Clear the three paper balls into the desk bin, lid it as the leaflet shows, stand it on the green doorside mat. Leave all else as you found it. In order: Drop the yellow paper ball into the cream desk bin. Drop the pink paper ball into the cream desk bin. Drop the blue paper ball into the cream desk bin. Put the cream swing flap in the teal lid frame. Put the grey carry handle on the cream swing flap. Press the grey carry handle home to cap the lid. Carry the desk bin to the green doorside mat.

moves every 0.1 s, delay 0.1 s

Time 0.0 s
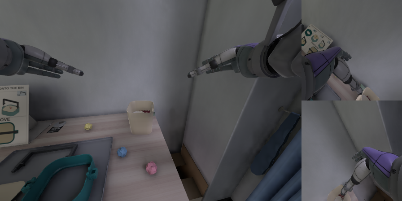C524 R538512335437542565566484573096t515488623i521606624m504606625r487607622e611538265 L440513333545547576585504447096t515512623i521394624m504394625r487393622e385541267 E504525

hold
E510508
E535528
E565551
E586567
E585566
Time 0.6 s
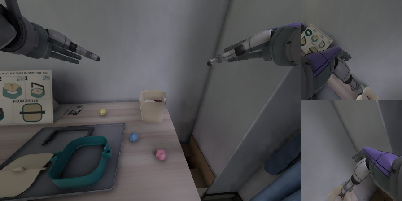C534 R559509325453542577580484558096t515488623i521606624m504606625r487607622e616535241 L463510344560547564572504430096t515512623i521394624m504394625r487393622e395538292 E516535

E561547
hold
hold
hold
hold
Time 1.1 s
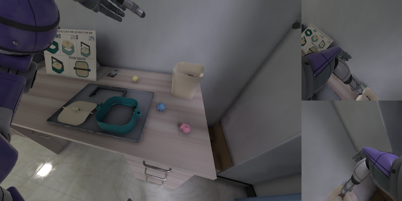C543 R578506311470542586591484539096t515488623i521606624m504606625r487607622e615532218 L487507350572547550555504417096t515512623i521394624m504394625r487393622e411535314 E528544

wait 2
R500489500
R500476500
R500464500
R500460500
R500466500
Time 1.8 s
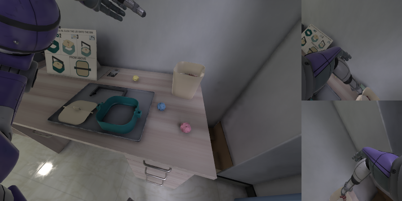C543 R578495311470542585591484539096t515488623i521606624m504606625r487607622e614525223 L487507350572547550555504417096t515512623i521394624m504394625r487393622e411535314 E528544

R500476500
R500487500
hold
hold
hold
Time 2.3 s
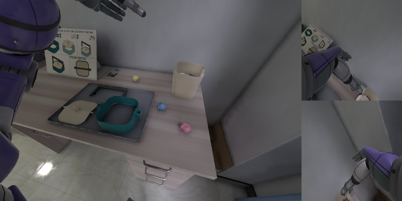C543 R578486311470542585591484539096t515488623i521606624m504606625r487607622e613521225 L487507350572547550555504417096t515512623i521394624m504394625r487393622e411535314 E528544

R500498499 L500498500
R500493499e499494499 L500493499e506500503
R500486499e498488499 L500487499e510498504
R500481499e498483498 L499481499e511493504
R499477499e497480499 L499477500e513489505
R499473500e496478501 L500473500e515487506
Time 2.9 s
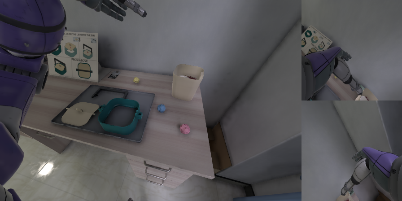C543 R578486312470542586591484539096t515488623i521606624m504606625r487607622e612520226 L488506351573547550555504417096t515512623i521394624m504394625r487393622e417538317 E528544

R500475500e497478500 L501474500501500500500e512485503
R500477500e498479498 L500476500e509484501
R500478500501500500500e498479497 L500479500e507484500
R500478500e498479497 L500479500e507484500
R500477500e498478498 L500477500e508483501
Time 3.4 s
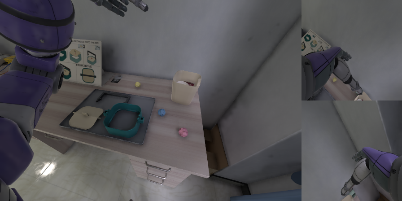C543 R579484314470542586591484539096t515488623i521606624m504606625r487607622e612520228 L489504354572547550555504417096t515512623i521394624m504394625r487393622e423541320 E528544

R500479500e498479499 L501479500e507484501
R500481500e498481499 L500481500e507485500
R500479500e498480499 L500479500e508485500
R500477500e498478498 L500477500e508483500
R500477500e498477498 L500477500e510483500
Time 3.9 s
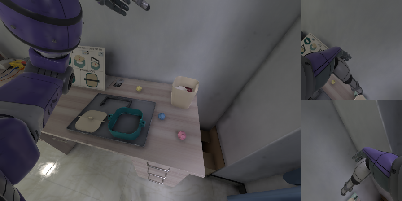C543 R581483316470542586591484539096t515488623i521606624m504606625r487607622e612520229 L490504356573547550555504417096t515512623i521394624m504394625r487393622e428543323 E528544

R501480501e498478498 L500479500e510486500
R501483501e498481497 L501483501e510489499
R501490501499500500500e499486496 L501490502e508494497
R501496501 L501497501499500500500e507499498
hold
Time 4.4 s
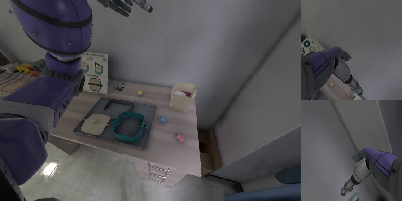C543 R582486319470542586590484540096t515488623i521606624m504606625r487607622e613522230 L492506359573547550555504417096t515512623i521394624m504394625r487393622e434550324 E528544

R500501501
hold
hold
hold
hold
Li501500500m501500500r500516501
